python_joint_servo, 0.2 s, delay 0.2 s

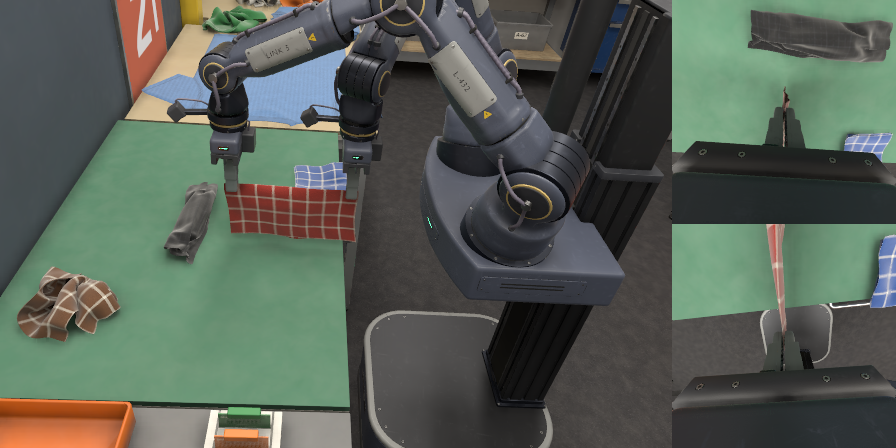R joints -43 42 1 106 -21 48 61, 340 59 882, 0 0 -100, -1 -100 0, 2. L joints -32 56 -26 71 2 62 14, 564 57 882, 0 0 -100, -1 -100 0, 2. Torso joints 475. Base. Camera 416 885 1443, -5 -79 -61, -100 1 7
right.servo_j([-0.754, 0.731, 0.026, 1.859, -0.359, 0.838, 1.064])
right.gripper.move(0.002)
left.servo_j([-0.565, 0.979, -0.456, 1.240, 0.039, 1.076, 0.248])
left.gripper.move(0.002)
torso.move(0.475)
base.move(0.000, 0.000, 0.000)

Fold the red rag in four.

right.servo_j([-0.665, 0.704, 0.053, 1.963, -0.346, 0.655, 1.001])
left.servo_j([-0.633, 1.057, -0.508, 1.217, -0.013, 1.091, 0.335])
left.gripper.move(0.001)
